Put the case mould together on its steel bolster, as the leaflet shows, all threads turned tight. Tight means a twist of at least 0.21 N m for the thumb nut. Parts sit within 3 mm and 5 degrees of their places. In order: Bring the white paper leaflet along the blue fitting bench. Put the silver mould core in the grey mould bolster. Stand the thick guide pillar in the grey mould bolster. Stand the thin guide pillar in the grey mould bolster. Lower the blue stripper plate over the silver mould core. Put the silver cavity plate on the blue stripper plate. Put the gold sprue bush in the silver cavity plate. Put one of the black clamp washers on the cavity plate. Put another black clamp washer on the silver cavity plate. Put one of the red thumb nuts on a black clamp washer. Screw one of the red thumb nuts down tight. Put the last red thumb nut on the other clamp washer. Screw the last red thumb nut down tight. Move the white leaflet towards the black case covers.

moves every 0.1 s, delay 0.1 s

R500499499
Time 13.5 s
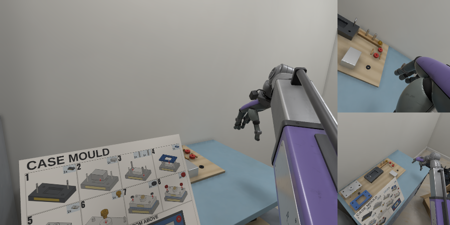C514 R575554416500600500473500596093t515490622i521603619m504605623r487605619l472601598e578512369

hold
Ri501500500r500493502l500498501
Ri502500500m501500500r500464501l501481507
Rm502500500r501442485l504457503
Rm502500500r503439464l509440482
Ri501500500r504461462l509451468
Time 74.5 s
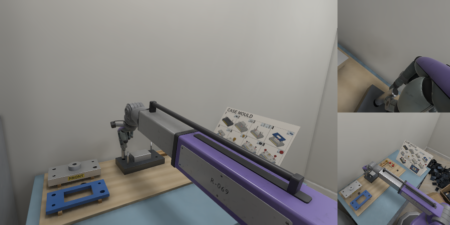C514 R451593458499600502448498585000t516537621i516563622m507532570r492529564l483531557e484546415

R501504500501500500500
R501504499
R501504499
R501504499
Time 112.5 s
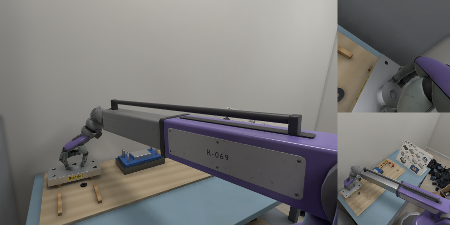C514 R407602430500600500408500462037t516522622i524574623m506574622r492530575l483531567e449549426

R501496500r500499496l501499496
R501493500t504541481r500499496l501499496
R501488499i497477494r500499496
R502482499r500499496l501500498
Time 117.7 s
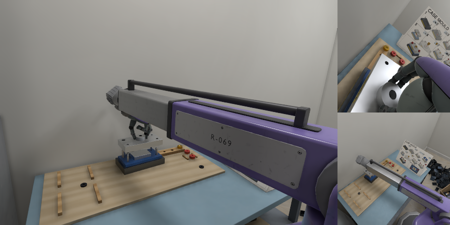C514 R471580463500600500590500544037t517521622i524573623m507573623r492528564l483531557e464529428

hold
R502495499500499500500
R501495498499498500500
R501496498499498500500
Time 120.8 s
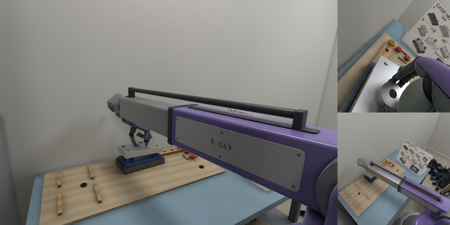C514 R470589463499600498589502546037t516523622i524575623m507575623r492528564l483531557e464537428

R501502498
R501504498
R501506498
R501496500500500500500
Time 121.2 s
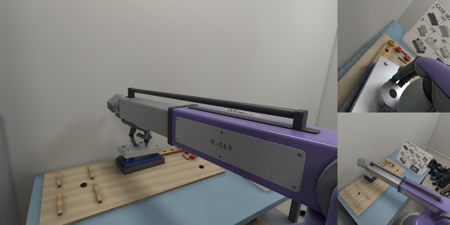C514 R470589463499600499589501546037t516523621i524575623m507575623r492528564l483531557e464537428

R501495498
hold
R502496498
hold
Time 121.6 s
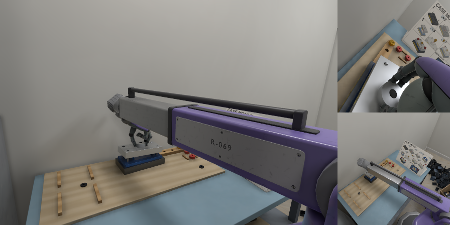C514 R470589463499600498589502545037t516523621i524575623m506575623r492528564l483531557e464537428

hold
hold
R501498498501499499500t502539482m499476490
R501500497502499499500
R501502497502500499500
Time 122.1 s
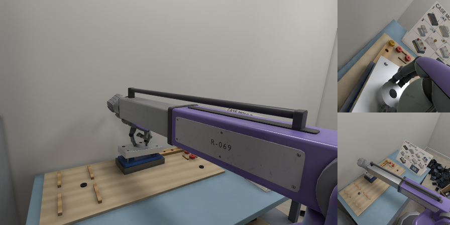C514 R470589463499600499589501546037t516523621i524575623m506575623r492528564l483531557e464537428

R501504497502500499500
R501506497502500498500
R501508497502500498500
R501495499500500500500
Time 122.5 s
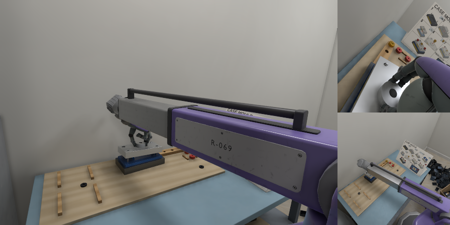C514 R470589463500600501589500546037t516523621i524575623m506575623r492528564l483531557e463538427

R502495499500500499500t504539482m499476491
hold
hold
hold
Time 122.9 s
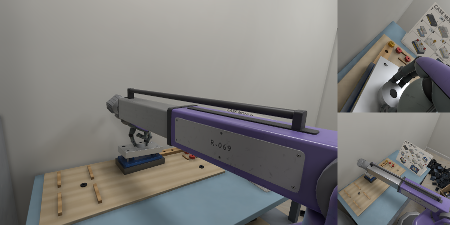C514 R470589463500600501589500546037t516523621i524575623m505575623r492528564l483531557e463538427

hold
R502497497502500499500
R502499497
R501501497502500498500
R501503497
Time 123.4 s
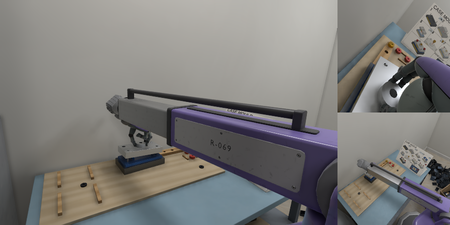C514 R470589463500600502589499546037t516523621i524575623m505575623r492528564l483531557e464538426

R502505497
R502507497502501499500
R501495499500500500500
R502495499500500499500
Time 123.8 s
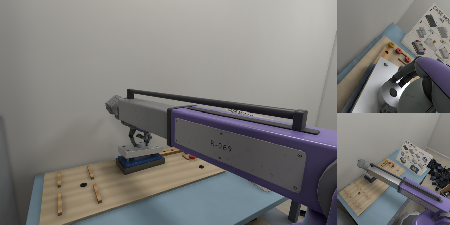C514 R470589463500600503589499546037t516524620i524576623m505575623r492528564l483531557e463538426

hold
R502495498
R502493499501500499500
R502494499501500499500
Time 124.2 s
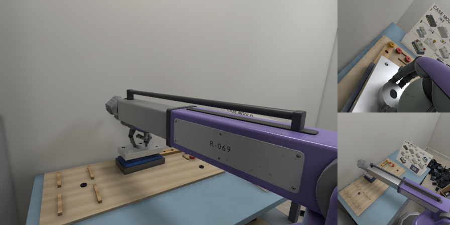C514 R470590463501600503589498546037t516523621i524575623m505575623r492528564l483531557e463538426

hold
R501497499501501499500
R501498499
R501500499
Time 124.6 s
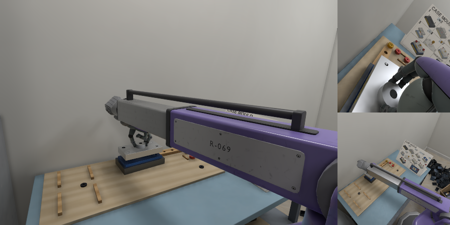C514 R470590463502600504589496546037t516523621i524574623m505575623r492528564l483531557e463539425

R502500499
R501500499500500499500
R501500499
R501500499t504540481i498477495m501477491
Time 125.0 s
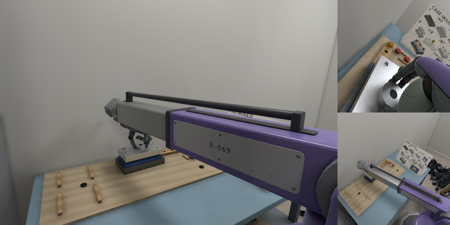C514 R470592463503600504589496545037t516523621i524574623m505575623r492528564l483531557e462541425

R501500500
R501500500
R501500499500499499500
R501500499
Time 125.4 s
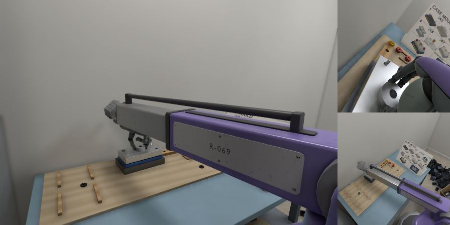C514 R470594463503600504589495545037t516522621i525574623m506575623r492528564l483531557e462543426

R501500499
R501500499
hold
hold
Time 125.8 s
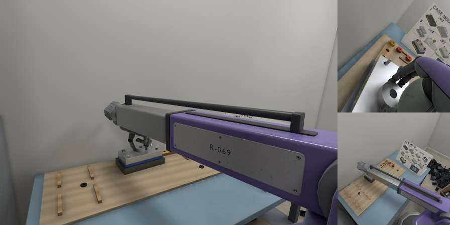C514 R470594463504600504589495546037t516523621i525574623m506575623r492528564l483531557e462544425

R501502500t502526491i498486498m499486496r500500499
Rt500505499i500498500m500498499r500500499l500500501
R501501500t500499500i500501500m500501500r499500500l499500500
Rr499500500l501500500
Rt500499500i499500500m501500500r500500499l501500500
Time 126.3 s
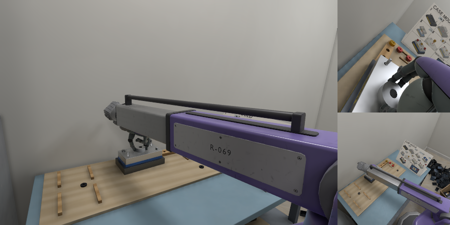C514 R470595463504600504589495546040t516522621i526576623m506576623r492528564l482531557e462544426

Rt500499500i500501500m500501500r501500500l501500500
Rt500496500i500504500m500504500
R501500499t500490501i500508500m500507500r500501505l500500506
Rt500486501i499509499m500509499r499501505l500500505
Rt499486502i499506500m500505500l500501509
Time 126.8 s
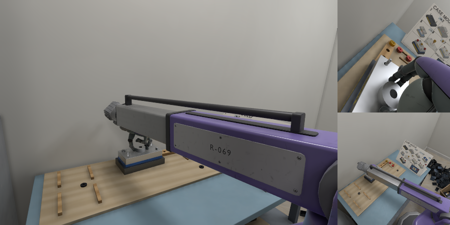C514 R470594463504600504589495546050t516517621i525582623m506582623r492529567l483531559e462544426

R502495500t499499501i499495500m500494500r499502509l499502511
R502486500t499503501m500495500
R509479505500495500500i499496500m500495500
R520478513500485500500t500504500i500497500m500497500
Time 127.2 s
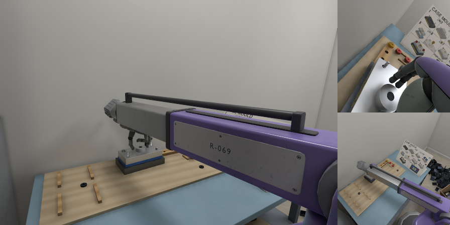C514 R470591463504600504588495547052t515513622i524580623m506580623r491531577l481532570e462542426

R530484522499476500500
R536492527499471500500
R540497530499469500500t500502500i500499500l501500500
R542499530499468500500t500502499i500498500m500497499
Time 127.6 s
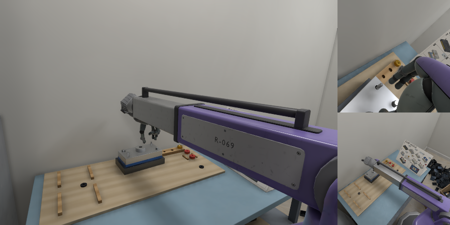C514 R483586473503600503567496574047t515516622i524578623m506578623r491531578l481532571e477536427

R542499530500468500500t500512497i499492499m500493498r500499497l501500498
R542499530500468501500t499500500i500499500m500500499r500501500l500500501
R541499530499468501500t500499501i500502500m500502501
R542499531499468501500t500495501m500504501r500500501
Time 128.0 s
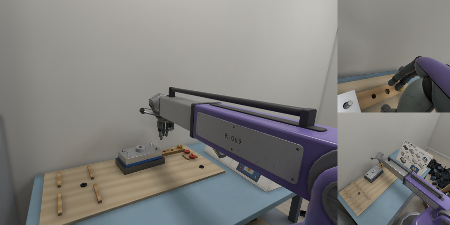C514 R499586486501600502527498596038t515521621i524574623m506574622r491531578l481532570e502536433

R542499531500468501500
R541499531500468501500
R538504529500470501500
R533513525500474501500
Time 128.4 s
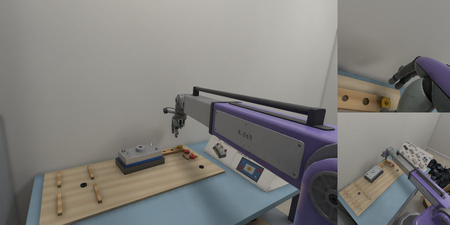C514 R516586499501600500481500598044t515518622i524577623m506577623r491531579l481532571e528535445

R523523517500482501500
R512528508500491500500
R504523501
R501511499
